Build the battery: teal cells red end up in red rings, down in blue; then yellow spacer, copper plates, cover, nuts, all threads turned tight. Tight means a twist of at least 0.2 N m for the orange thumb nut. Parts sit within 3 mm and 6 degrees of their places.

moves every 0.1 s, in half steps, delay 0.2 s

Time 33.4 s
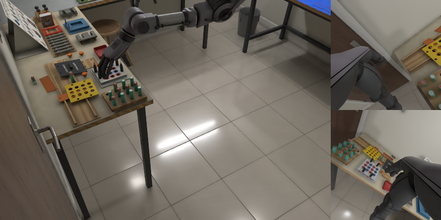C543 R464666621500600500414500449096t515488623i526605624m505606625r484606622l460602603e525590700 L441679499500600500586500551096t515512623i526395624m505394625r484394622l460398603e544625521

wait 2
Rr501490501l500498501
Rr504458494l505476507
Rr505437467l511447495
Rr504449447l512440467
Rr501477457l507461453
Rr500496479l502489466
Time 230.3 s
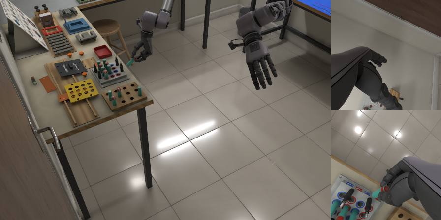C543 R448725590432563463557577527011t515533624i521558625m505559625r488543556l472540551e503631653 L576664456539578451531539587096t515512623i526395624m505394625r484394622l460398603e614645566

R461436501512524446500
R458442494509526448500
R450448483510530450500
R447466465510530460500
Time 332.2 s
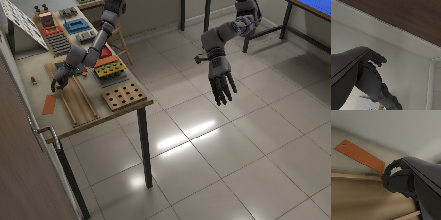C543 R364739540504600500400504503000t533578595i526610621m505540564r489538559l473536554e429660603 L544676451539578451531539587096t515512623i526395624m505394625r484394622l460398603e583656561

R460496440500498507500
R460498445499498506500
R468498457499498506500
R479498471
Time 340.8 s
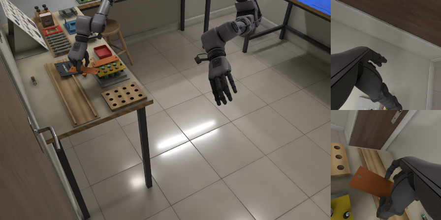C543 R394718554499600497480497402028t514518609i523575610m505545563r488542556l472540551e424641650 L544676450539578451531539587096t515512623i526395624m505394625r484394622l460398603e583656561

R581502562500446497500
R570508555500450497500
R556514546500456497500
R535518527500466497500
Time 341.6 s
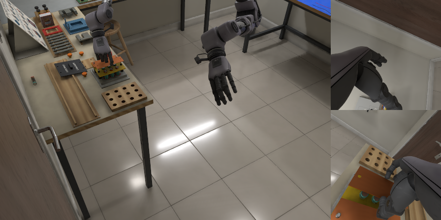C543 R416722570502600498536497407028t514518609i523575610m505545563r488542556l472540551e424632660 L544676450539578451531539587096t515512623i526395624m505394625r484394622l460398603e583656561

hold
hold
R499506498
R499514498
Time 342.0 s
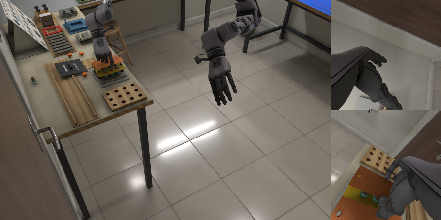C543 R416722570503600498537497407028t515518609i523575610m505545563r488543556l472540551e423632659 L544676450539578451531539587096t515512623i526395624m505394625r484394622l460398603e583656561

R500516500
R500514500
R500512500
R500512500501500502500
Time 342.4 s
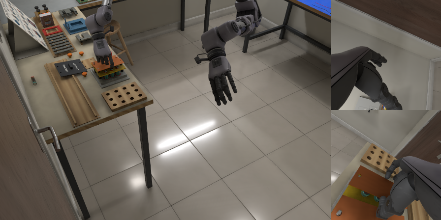C543 R416725570503600498537497407028t515518609i523575610m505545563r488543556l472540551e424634658 L544676450539578451531539587096t515512623i526395624m505394625r484394622l460398603e583656561

R500512500504500502500
R500512500505500504500
R500508500504500502500
hold
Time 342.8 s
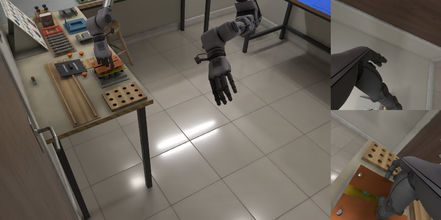C543 R416727570502600499537499407028t515517609i523575610m505545563r488543556l472540551e426636657 L544676450539578451531539587096t515512623i526395624m505394625r484394622l460398603e583656561

hold
R501504502
hold
R500504500
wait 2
R497504500
R498504501
hold
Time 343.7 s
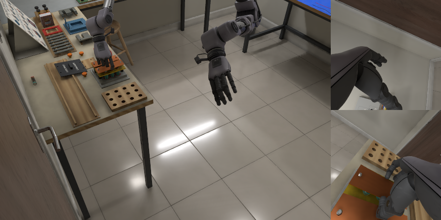C543 R416728570501600500537500407028t515517608i523575609m505545563r488543556l472540551e427636656 L544676450539578451531539587096t515512623i526395624m505394625r484394622l460398603e583656561

hold
R501506502
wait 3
R504504502
R503504500
R502504499
R499504498
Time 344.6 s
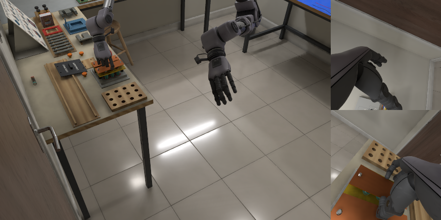C543 R416728570501600500537500407028t515517608i523575609m505545563r488543556l472540551e428636656 L544676450539578451531539587096t515512623i526395624m505394625r484394622l460398603e583656561

R497504500
R498504501
R500504503
hold
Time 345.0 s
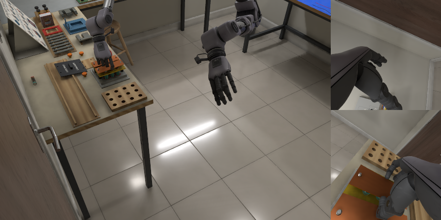C543 R416728570501600500537500407028t515517608i523575609m505545563r488543556l472540551e427636656 L544676450539578451531539587096t515512623i526395624m505394625r484394622l460398603e583656561

R501506502
hold
hold
R503500500
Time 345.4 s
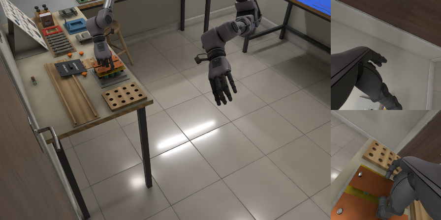C543 R416728570501600500537500407028t515518609i523575610m505545563r488543556l472540551e427637656 L544676450539578451531539587096t515512623i526395624m505394625r484394622l460398603e583656561

hold
R503500498
R499500496
R498500497
R494500499
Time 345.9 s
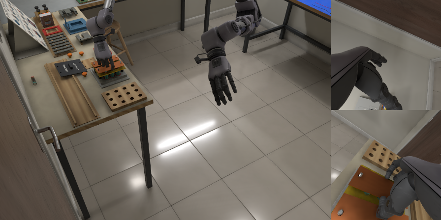C543 R417728570501600500537500407028t515518609i523575610m505545563r488543556l472540551e428637656 L544676450539578451531539587096t515512623i526395624m505394625r484394622l460398603e583656561

R497500502
R498500504
R500502503
R502502499
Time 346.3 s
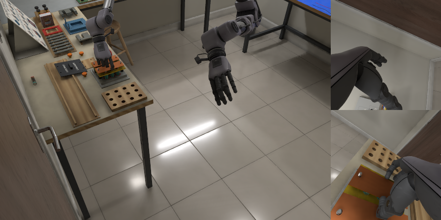C543 R416728570501600500537500407028t515518609i523575610m505545563r488543556l472540551e427636656 L544676450539578451531539587096t515512623i526395624m505394625r484394622l460398603e583656561

hold
hold
hold
Rt501507498i499493498
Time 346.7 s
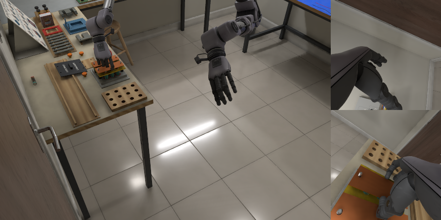C543 R416728570501600500537500407028t515518609i523575610m505545563r488543556l472540551e428637656 L544676450539578451531539587096t515512623i526395624m505394625r484394622l460398603e583656561

R502500499t499500500i500499500
Rt500499500i500501500
R502498496t500499500
Rt500498500i500502500
R500498497t500498500i500502501
Rt500494503i500505505m500500501r500499501l500500501
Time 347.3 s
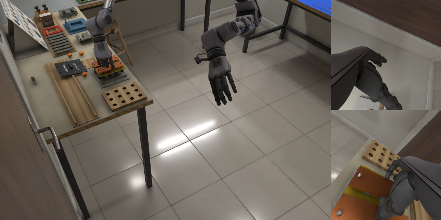C543 R416728570501600501537500407029t515516609i524576610m505545563r488543556l472540551e428637656 L544676450539578451531539587096t515512623i526395624m505394625r484394622l460398603e583656561

Rt501496504i500505505m500499505r500498504l500499504
Rm500500506r500497507l501497506
Rt501499503m500500506r500498507l501498506
R501500502m500500506r500499505
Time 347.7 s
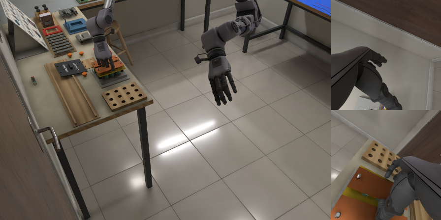C543 R416728570501600500537500407036t515512611i524581614m505544565r488542557l472540552e428637656 L544676450539578451531539587096t515512623i526395624m505394625r484394622l460398603e583656561

Rt500500502m500499505r500500503l500500502
Rr500500502
Rl500500501
hold
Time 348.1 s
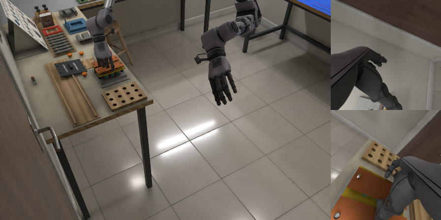C543 R417727570501600501537500407037t515511614i524582615m505544573r489540565l473538558e428637656 L544676450539578451531539587096t515512623i526395624m505394625r484394622l460398603e583656561

hold
Rt500499500
hold
R500496500t500499499
R500488500
R500476500
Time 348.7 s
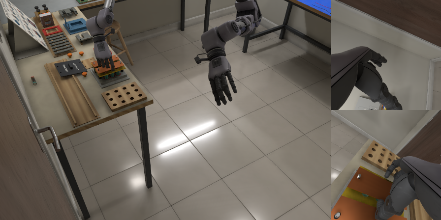C543 R417727570501600501537500407036t515512614i524582615m505543574r489540566l473538559e428637656 L544676450539578451531539587096t515512623i526395624m505394625r484394622l460398603e583656561

R500470500
R500474500
R500484500
R500492500
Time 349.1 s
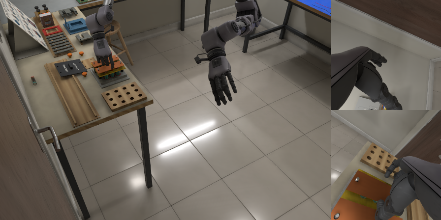C543 R417722570501600501537500407037t515511613i524582615m505543574r489540566l473538559e425634658 L544676450539578451531539587096t515512623i526395624m505394625r484394622l460398603e583656561

hold
hold
hold
Rt500500501i500501501m500500501
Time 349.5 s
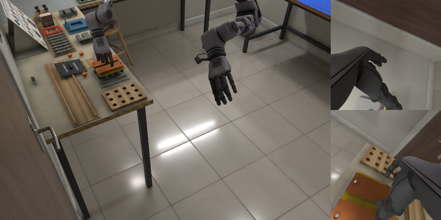C543 R417721570501600500537500407037t515511613i524582615m505543574r489540566l473538559e425633659 L544676450539578451531539587096t515512623i526395624m505394625r484394622l460398603e583656561

Rt500496506i500506507m500501512
Rt500488510i501515510m500511532
Rt500482509i502520508m500539547
Rt500482503i501516502m500559537
Rt500489500m500545518
Rt500494499m500526502
